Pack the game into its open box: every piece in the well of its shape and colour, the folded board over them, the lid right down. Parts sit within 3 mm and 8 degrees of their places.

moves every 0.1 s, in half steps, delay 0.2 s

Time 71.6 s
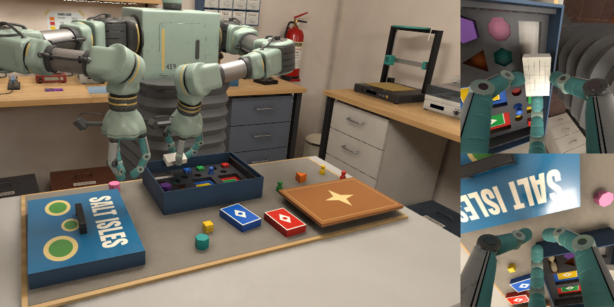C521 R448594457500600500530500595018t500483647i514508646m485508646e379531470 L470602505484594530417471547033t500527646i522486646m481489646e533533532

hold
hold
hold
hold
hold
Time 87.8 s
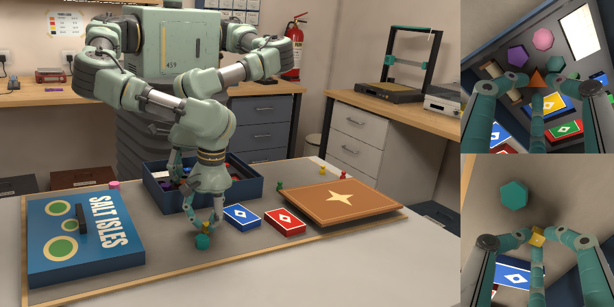C521 R497617446500600500450500586020t500483646i517509647m485508647e431541466 L477608488492600498453497588027t500521646i519489646m481490646e534532533

R499430526501500501500 L622454534501446496500
R500410548503502503500 L641468540501432496500
R499408577504502504500 L650480543504424496500
R497418602504502504500 L652488543504418496500e598500574
R495438619506502503500 L651498541504416496500e589510574
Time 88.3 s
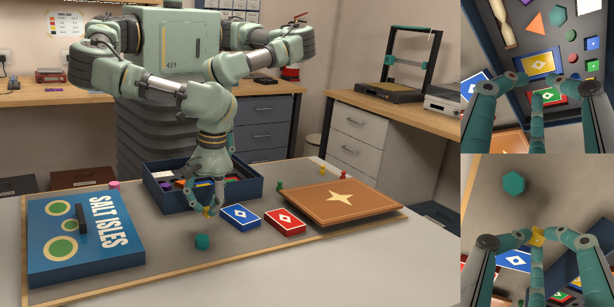C521 R497606451499600501450499587020t500483646i517509647m485508647e430536466 L498599493495600497428498570027t500522647i519489647m481489646e549524540

R496458628507502504500 L651506541504416496500
R496472633507502504500 L649518540504422496500
R499484636509502505500 L644532537505430497500
R496494639509504505500 L621546533505444497500
R498500638509504505500 L586556524504464498500
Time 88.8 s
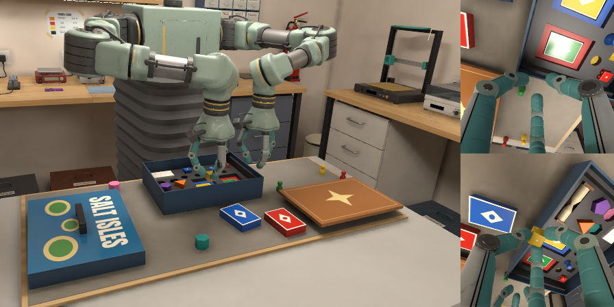C521 R496596474497600505451494587020t500483646i517509647m485508647e428529465 L529600501499600498402499520027t500522647i519489647m481489646e568524556

R495506638507504504500 L550550516501480499500
R495512635507502504500
R495522632506502503500
R494536626506502503500
R494548605506502503500
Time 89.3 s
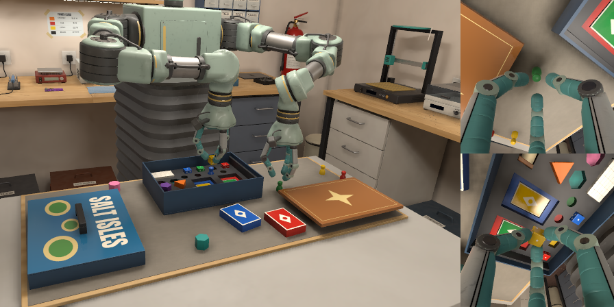C521 R496597502494599510454489588020t500483646i517509647m485508647e435533467 L543609504500600500400500498027t500522647i519489647m481489646e575530565

R496556577
R498550544
hold
L497498500
R497502503
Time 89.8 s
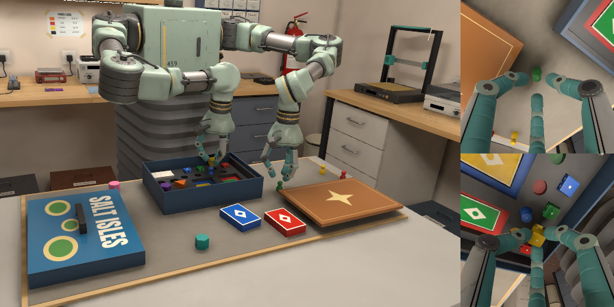C521 R496607519492599512455486588020t500483646i517509647m485508647e443543471 L544609504500600500400500498027t500522647i519489647m481489646e575531565

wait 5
L497498500
hold
hold
hold
R499500501503504503500 L499508501t500496500i496502500m503502500
R500502503506508505500 L499520501t500497499i496502498m503502499
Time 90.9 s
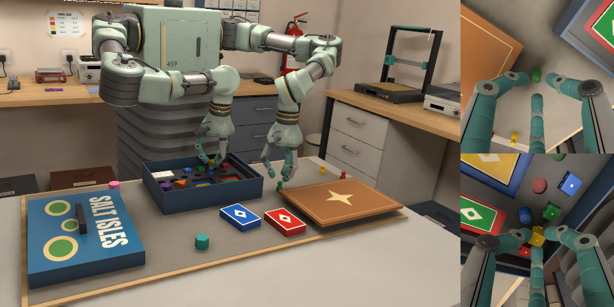C521 R495608520493599513455485588020t500483646i517509647m485508647e443545471 L543610504500600500400500498027t500522647i519489647m481489646e575531565

R499504504507510507500 L500530503t500495498i493504497m505503498
R500504506509512505500 L499530501t500499500i498501500m500501500
R499506504507508504500 L499520501t500496499i496502499m503502499
R500506503 Li497502499m503502499
R500508500 Lt500499500i499500500m501500500
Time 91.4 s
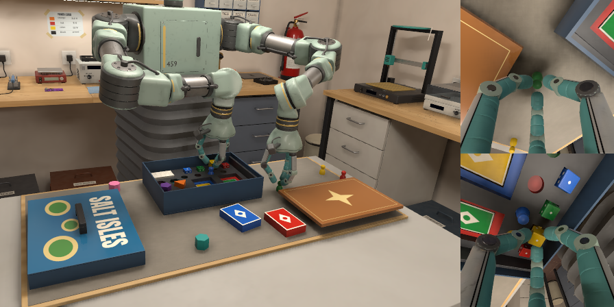C521 R496609520490598517460480590020t500483646i517509647m485508647e443546471 L544614504500600500400500498018t500518646i514492646m485491645e574534564

R500508500 Lt500502501i503498501m499499501
Li504498502m498499502
hold
hold
hold
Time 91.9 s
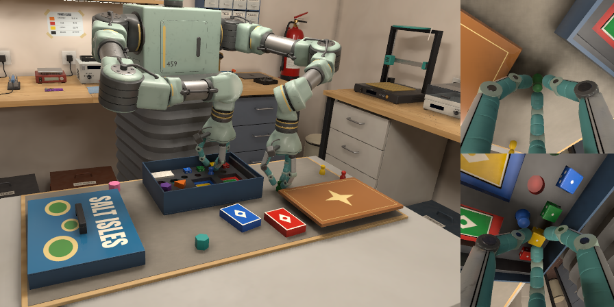C521 R496611520490598519461479590020t500483646i517509647m485508647e443548472 L543615504500600500400500498018t500517646i515492646m485491646e574535564

Rt500501500i497499499m503499499 Lt500496500i496502500m505502500
Rt500499500i499500500m501500500
Rt500498500i501501500m499501500 Lt500495500i495502500m505503500
Rt500497500i502501500m498501500 Lt500496500i496502500m504503500
Rt500496500i503502500m497502500 Lt500498499i496502498m504503498
Rt500495500i504503500m495503500 Lt500497498i494503496m506504496
Rt500495500i502502500 Li495503496
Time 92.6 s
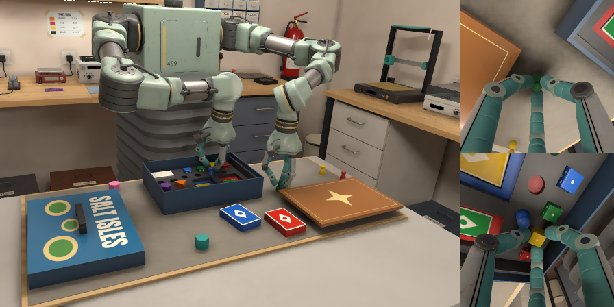C521 R496611520490598519461479590023t500481646i519510647m484509647e443548472 L543615504500600500400500498011t500513647i512493647m488493648e574534564

Lm506502496
Rt500496501
Li496502498m505502497
R499492501
R499480501
